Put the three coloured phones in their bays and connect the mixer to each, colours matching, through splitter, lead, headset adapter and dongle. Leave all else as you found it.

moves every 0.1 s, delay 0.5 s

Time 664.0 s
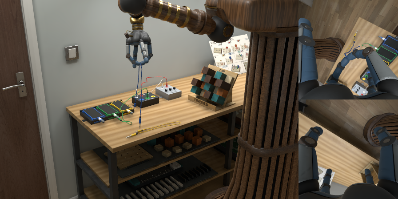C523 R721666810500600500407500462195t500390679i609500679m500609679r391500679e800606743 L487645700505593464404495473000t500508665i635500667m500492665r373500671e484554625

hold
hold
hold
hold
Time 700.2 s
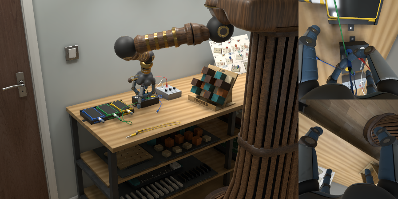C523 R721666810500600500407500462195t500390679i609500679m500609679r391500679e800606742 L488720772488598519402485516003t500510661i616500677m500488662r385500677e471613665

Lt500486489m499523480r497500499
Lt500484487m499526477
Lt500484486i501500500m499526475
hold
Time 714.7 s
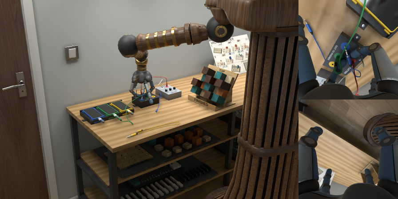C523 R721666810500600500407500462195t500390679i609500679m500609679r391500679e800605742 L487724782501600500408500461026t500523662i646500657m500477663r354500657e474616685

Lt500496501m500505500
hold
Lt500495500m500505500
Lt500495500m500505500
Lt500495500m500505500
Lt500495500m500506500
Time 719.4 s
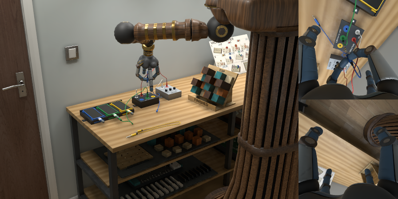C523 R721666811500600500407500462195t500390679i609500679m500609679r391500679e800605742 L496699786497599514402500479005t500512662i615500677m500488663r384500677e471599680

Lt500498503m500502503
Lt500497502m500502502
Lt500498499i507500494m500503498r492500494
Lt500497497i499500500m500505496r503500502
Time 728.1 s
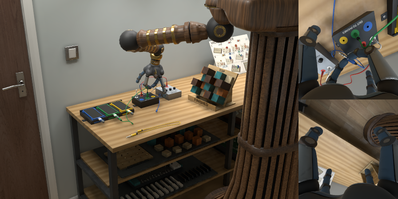C523 R721666810500600500407500462195t500390679i609500679m500609679r391500679e800606742 L502714795483598514435500424007t500512662i615500677m500486662r384500677e475611694

L523491478501518501500
L521494481500518500500
L515497486499518500500e496485491
L510501491499518499500e498484496
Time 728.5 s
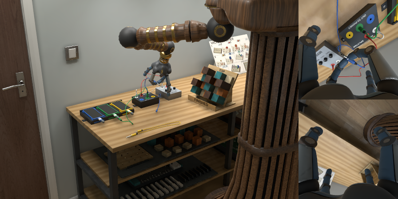C523 R721666811500600500407500462195t500390679i609500679m500609679r391500679e800605742 L512708794476594526425500434007t500512662i615500677m500486662r384500677e474607693

L506503495498518499500
L504503496497518499500
L504503496497518499500
L505504497498518499500
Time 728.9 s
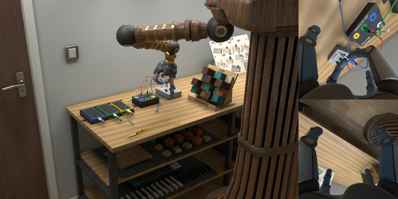C523 R721666810500600500407500462195t500390679i609500679m500609679r391500679e800606742 L522704786483593533410500456007t500512662i615500677m500486662r384500677e472603686

L505504497498518499500
L503502497498514499500
L501500498499507499500
hold
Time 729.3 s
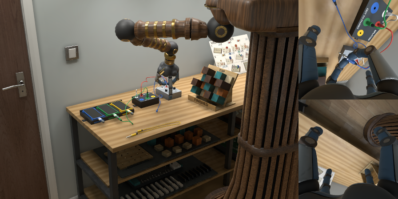C523 R721666811500600500407500462195t500390679i609500679m500609679r391500679e800606742 L526705783493594534401499483007t500512662i615500677m500486662r384500677e471596685

hold
hold
hold
hold
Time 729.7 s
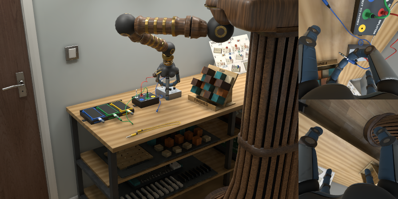C523 R721666810500600500407500462195t500390679i609500679m500609679r391500679e800606742 L528707782503595531400500509007t500512662i615500677m500486662r384500677e472590687

L500500499
hold
hold
hold
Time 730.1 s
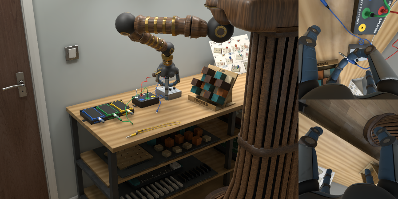C523 R721666810500600500407500462195t500390679i609500679m500609679r391500679e800606742 L528707782504595531401500511007t500512662i615500677m500486662r384500677e472589687

L500507503497501501500
L501514508494502501500
L502517511493503501500
L502517511493503501500
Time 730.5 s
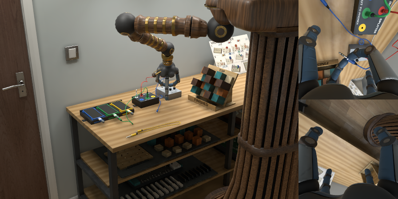C523 R721666810500600500407500462195t500390679i609500679m500609679r391500679e800606742 L528707782504595531401500511007t500512662i615500677m500486662r384500677e472590687

L502517510493502501500
L501516509493502501500e510505529
L501513506e508505521
L500512503
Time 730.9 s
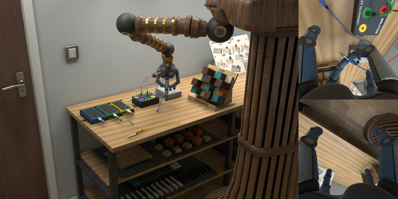C523 R721666810500600500407500462195t500390679i609500679m500609679r391500679e800606742 L528711784503596527401500512007t500512662i615500677m500486662r384500677e473590692

L500512500
L500510500500500500500
L500506500
hold
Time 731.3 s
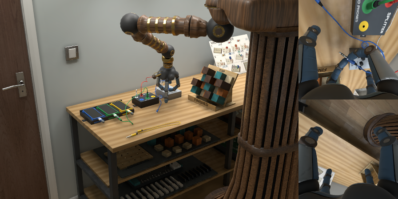C523 R721666811500600500407500462195t500390679i609500679m500609679r391500679e800605742 L529719789503599515401500516006t500512662i615500677m500486663r384500677e477593705

hold
hold
L499499499
hold
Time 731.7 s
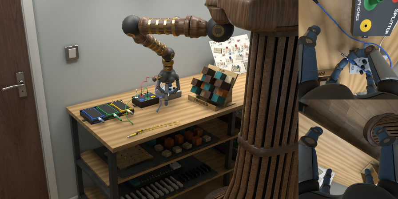C523 R721666810500600500407500462195t500390679i609500679m500609679r391500679e800605742 L529724790503599514401500517006t500512662i615500677m500486663r384500677e478596708

hold
hold
Lt500498498m500507495
Lt500498499m500506496
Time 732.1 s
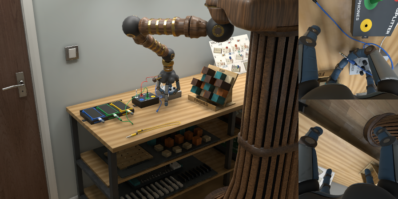C523 R721666810500600500407500462195t500390679i609500679m500609679r391500679e800605742 L530725790503599514401500517006t500512662i615500677m500486663r384500677e478597708

Lt500499499i502500499m500505496r498500499
Li505500498m499505497r496500498
Li507500497m499504497r494500497
Lt500498499i507500496r493500497
Li507500496r493500497
Lt500499500i506500497m500503498r494500497
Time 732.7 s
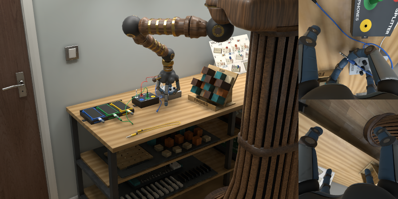C523 R721666810500600500407500462195t500390679i609500679m500609679r391500679e800605742 L529725790503599514401500517007t500512662i615500677m501486663r384500677e478597708

Li505500497r496500497
L500501499i504500498r496500497
L500503499i504500497r495500497
L500503499i505500497m500502499r495500497
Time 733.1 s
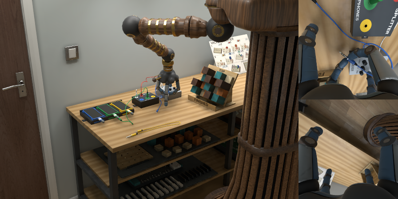C523 R721666810500600500407500462195t500390679i609500679m500609679r391500679e800605742 L529725790503599514401500517007t500513662i622500674m500486662r378500674e478597708

L499503499r496500497
L499503499i504500498r497500498
L500503499
L500503499i502500499r498500499
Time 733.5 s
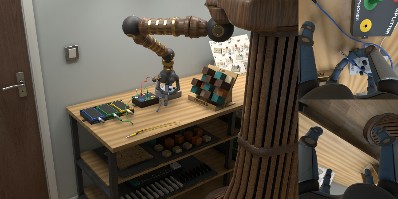C523 R721666810500600500407500462195t500390679i609500679m500609679r391500679e800605742 L529725790503599514401500517007t500513663i628500671m500486662r372500671e478597708

L500503500i501500499r499500499
L500503501i502500499r499500499
L500503501
L500502502i501500499r499500499
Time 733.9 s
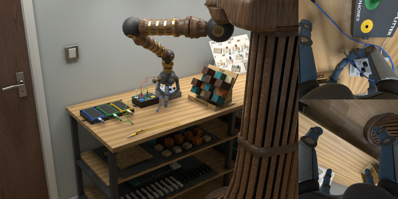C523 R721666810500600500407500462195t500390679i609500679m500609679r391500679e800605742 L529727790503599514401500517006t500513662i633500667m500487662r367500667e478598708

L500502502i502500498
hold
L500501501i499500500m497502500r499500500
hold
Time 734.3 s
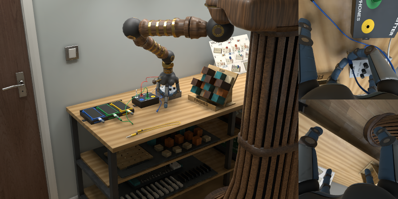C523 R721666810500600500407500462195t500390679i609500679m500609679r391500679e800605742 L529728790503599514401500517006t500513662i636500666m501487662r365500666e479600709

hold
Lt500497498i501500500m497504497
Lt500492494i499500501m497513490
L500500498t500491493i496500503m497515489r502500501
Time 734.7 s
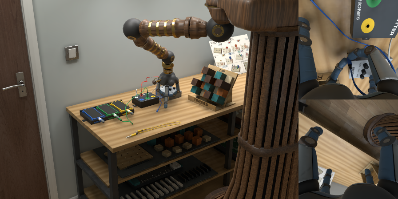C523 R721666810500600500407500462195t500390679i609500679m500609679r391500679e800605742 L529729791503599514401500517007t500513662i638500664m502487662r364500665e479600709

L500498497r503500502
L499495497t500490493i494500504m498516488r504500502
L499491497i493500504m500516487r506500504
L500487497t500492494i492500505m501513490r508500505
L500484497i492500505r508500505e499486500
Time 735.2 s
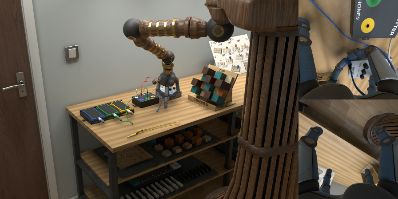C523 R721666810500600500407500462195t500390679i609500679m500609679r391500679e800605742 L529729791503599514401500517006t500512662i637500665m501487662r363500665e479600709

L499483498i491500505r508500505
L498482498r508500504
L496476495
L494471492i496500501m502513490r505500502
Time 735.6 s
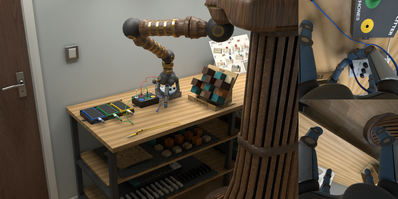C523 R721666811500600500407500462195t500390679i609500679m500609679r391500679e800605742 L529727790503599515401500517006t500512662i630500670m498487662r368500668e479599708

L493469491t500491493i497500501m502514489r504500502
L493469491t500489492m502517487e497476488
L492470492500500500500t500488490m502519484e499475490
L488472492500500501500t500486488m502522481
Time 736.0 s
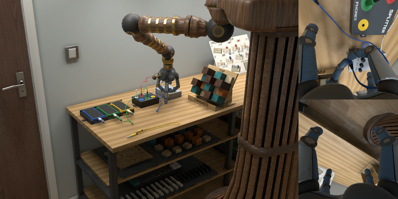C523 R721666811500600500407500462195t500390679i609500679m500609679r391500679e800606742 L529720790503599515401500517006t500512662i620500675m498487662r378500674e478593707

L480477491501500503500t500485487m502524479
L472482489502500505500t500486488m502522481
L468485488502499506500t500487489i499500501m503521482r501500500e498482482
L467486489503499506500t500490492i496500502m503516487r504500501e499484483
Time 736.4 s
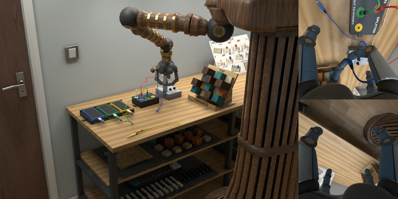C523 R721666810500600500407500462195t500390679i609500679m500609679r391500679e800606742 L526706787503599515401500517006t500512662i616500677m499487662r383500677e476583701

L469493489503500506500t500492494i497500501m503513490r503500501e498489482
L469501489502501506500i499500500r501500500e498496485
L469503489502500506500m501513490r499500500e498499487
L470503489503500506500e498498486
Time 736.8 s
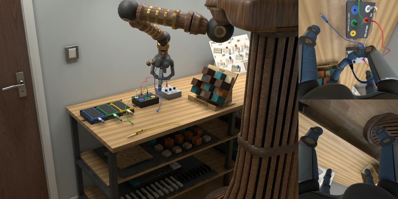C523 R721666811500600500407500462195t500390679i609500679m500609679r391500679e800606742 L518696783498599517401495516006t500512662i616500677m499487662r384500677e475573693

L471504489503500506500e498501487
L474505490502500505500i501500500m499513490r499500499
L480510492501500503500
L487516494
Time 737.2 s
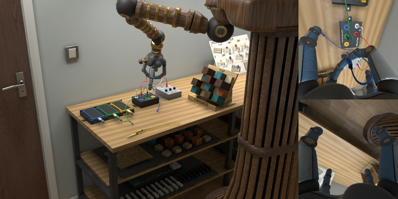C523 R721666810500600500407500462195t500390679i609500679m500609679r391500679e800606742 L503693779489597520402486516006t500512662i613500678m501487662r387500678e474568684

L489518495
L490516495
L495509496
L498502498
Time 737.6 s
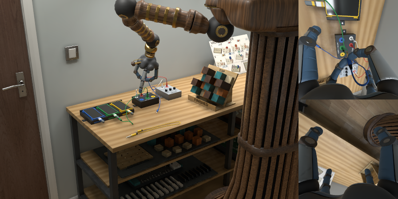C523 R721666810500600500407500462195t500390679i609500679m500609679r391500679e800606742 L490695775481595524404477515006t500512662i614500677m501487662r386500678e473568678

hold
hold
hold
hold
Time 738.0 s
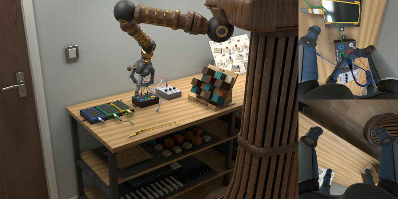C523 R721666811500600500407500462195t500390679i609500679m500609679r391500679e800605742 L484702773481595524404477516006t500512662i615500677m501487662r385500677e471574676

hold
hold
Lm498513490
L500503499501500500500
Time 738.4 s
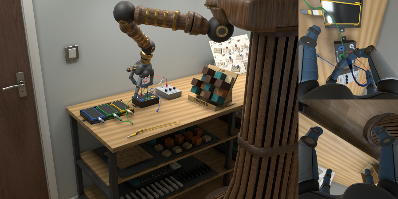C523 R721666810500600500407500462195t500390679i609500679m500609679r391500679e800605742 L484703773480595524404476515006t500512662i615500677m501487662r385500677e471574676

L500509499502500500500
L500515499504501499500
L501517499504501499500
L501515499503501499500t500491493i501500500m499514489
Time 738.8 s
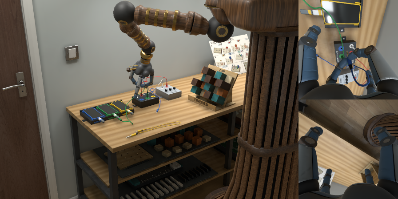C523 R721666810500600500407500462195t500390679i609500679m500609679r391500679e800605742 L484703773480595524404476515006t500512662i615500677m501487662r385500677e471574676

L502513498t500492494m499513490
L502512498501500500500
L503511499m501513491
L503508499
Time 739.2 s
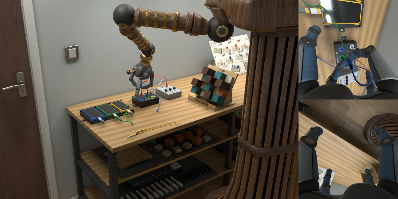C523 R721666810500600500407500462195t500390679i609500679m500609679r391500679e800605742 L484707773481594527404477515006t500512662i615500677m500487662r385500677e470579674

L505505498e500503504
L506503498
L506502499
L505502499
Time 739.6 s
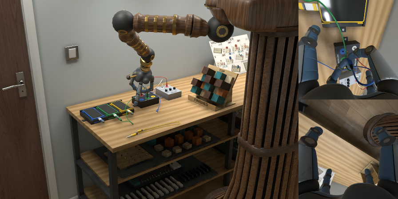C523 R721666810500600500407500462195t500390679i609500679m500609679r391500679e800605742 L485714773482594530404477515006t500512662i616500677m499487662r385500677e470585673

hold
hold
hold
hold
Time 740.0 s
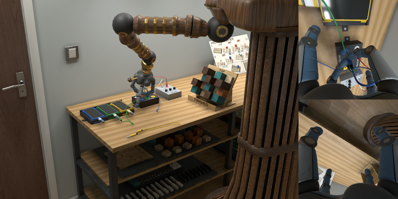C523 R721666810500600500407500462195t500390679i609500679m500609679r391500679e800606742 L486716773482594530404477515006t500512663i616500677m499487663r385500677e470587673

hold
L500500497500500501500
L501500497500500502500
L501501498
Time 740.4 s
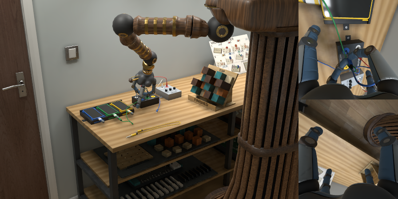C523 R721666810500600500407500462195t500390679i609500679m500609679r391500679e800606742 L488717773482594530404477515006t500512663i616500677m499487663r385500677e470588674

L501501499
L501501500
L502501500
L502501500
hold
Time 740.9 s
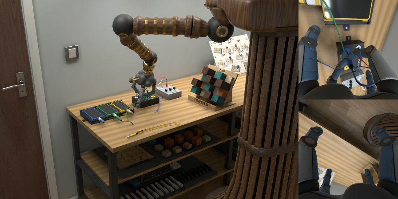C523 R721666810500600500407500462195t500390679i609500679m500609679r391500679e800606742 L488717772481594530404475515006t500512663i616500677m499487663r385500677e470589674

L501500499
hold
hold
hold
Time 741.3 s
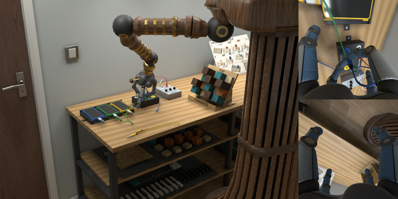C523 R721666810500600500407500462195t500390679i609500679m500609679r391500679e800606742 L488718772481593530404475515006t500512663i616500677m499487663r385500677e470590674

hold
L499500499499500496500
L497500499498500491500
L496499499498500489500
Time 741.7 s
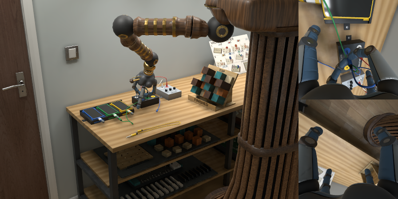C523 R721666810500600500407500462195t500390679i609500679m500609679r391500679e800606742 L488718772481593530404475515006t500512663i616500677m500487663r385500677e470590674

L496499499498500489500
L496500500499500490500e500499499
L496500500499500492500e499506494
L497500499499500494500e499510493
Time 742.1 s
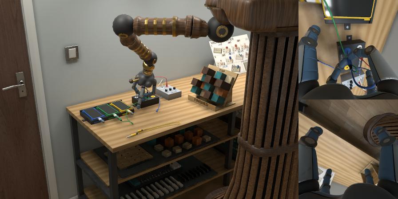C523 R721666810500600500407500462195t500390679i609500679m500609679r391500679e800606742 L488719772485595529403479516006t500512662i616500677m501487663r385500677e470589674

L499500499500500497500e499512493
hold
L500500499
hold
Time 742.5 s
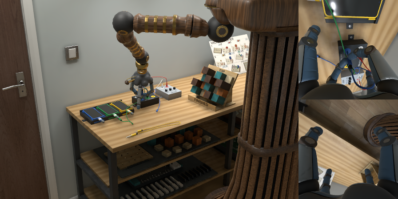C523 R721666810500600500407500462195t500390679i609500679m500609679r391500679e800605742 L487719773499597526401495516006t500512663i616500677m501487663r385500677e470586674

hold
hold
L500500499
L500502499
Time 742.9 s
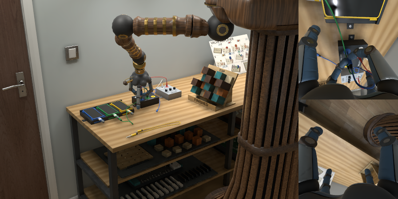C523 R721666810500600500407500462195t500390679i609500679m500609679r391500679e800605742 L486719773503597526401499516006t500512663i616500677m500487663r385500677e470589671

L500504499
L500504499i500500499r499500500
L500502499t500495495i508500496m500509493r492500496
Lt500502498i517500491m500500497r480500489
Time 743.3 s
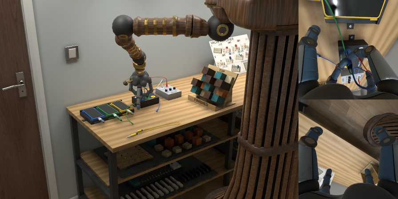C523 R721666810500600500407500462195t500390679i609500679m500609679r391500679e800605742 L486719773503597526401499516006t500512663i616500677m500487663r385500677e470589671

Lt500506500i522500487m500494500r476500486
Lt500507501i516500489m500493501r479500486
Li512500491m500493502r487500490
Li510500492m500495502r493500494
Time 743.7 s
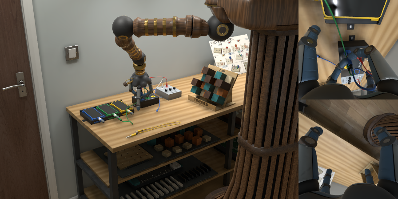C523 R721666810500600500407500462195t500390679i609500679m500609679r391500679e800605742 L486721773503597526401499516006t500512663i616500677m500487663r384500677e470591671

Lt500500501
Lt500499500m500498501
L500497500497500500500
L500493500494500500500
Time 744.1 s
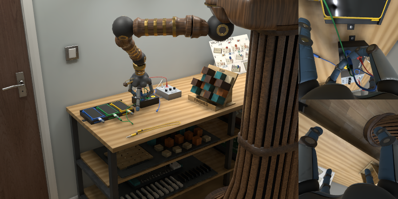C523 R721666810500600500407500462195t500390679i609500679m500609679r391500679e800605742 L486721773503597526401499516017t500519663i637500665m500482662r359500662e470591671

L500491501492500501500
L501492501492500501500m500501500
L501492501492500501500m500502500
L500492500493500501500
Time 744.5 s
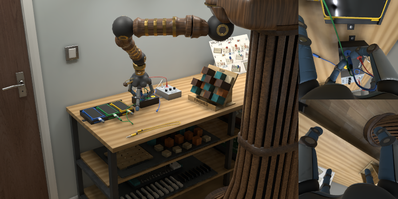C523 R721666810500600500407500462195t500390679i609500679m500609679r391500679e800605742 L486721772503597525401499516021t500519663i645500658m500479663r354500658e470591671

L500494500496500500500
hold
hold
hold
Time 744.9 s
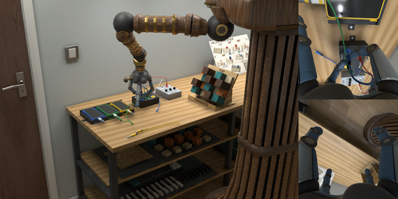C523 R721666811500600500407500462195t500390679i609500679m500609679r391500679e800605742 L486718773502599514401500516021t500519663i646500658m500479663r354500658e470587678

L501500499t500495500m500506500
L502501499
Lt500495500
L501500499t500499500m500506499
Lm500502499
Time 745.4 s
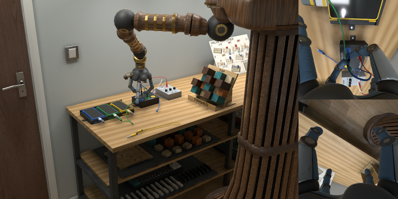C523 R721666810500600500407500462195t500390679i609500679m500609679r391500679e800605742 L486716773502600509401500516019t500519663i646500658m500481663r354500658e471585683

Lt500489492i498500501m500516487r503500503
Lt500479483i495500504m500529473r507500506
Lt500474475i492500507m500536460
L501501500i493500506m500536461r508500506
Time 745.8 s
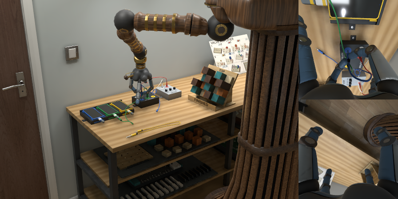C523 R721666810500600500407500462195t500390679i609500679m500609679r391500679e800605742 L487716773502600509401500516010t500515663i646500658m500485664r354500658e471585683

L501503499i494500504r508500506
L501505499i494500504r508500506
L501507499i495500503r508500505e501503506
L501508499i493500504r508500505e501505507
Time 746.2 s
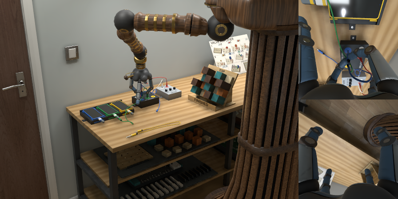C523 R721666810500600500407500462195t500390679i609500679m500609679r391500679e800605742 L487716773502600509401500516006t500512662i639500664m500487663r358500661e471585683

L501510499t500476477i493500504r508500505
L501510499i493500504r508500505
L501511499i494500503
L501511499
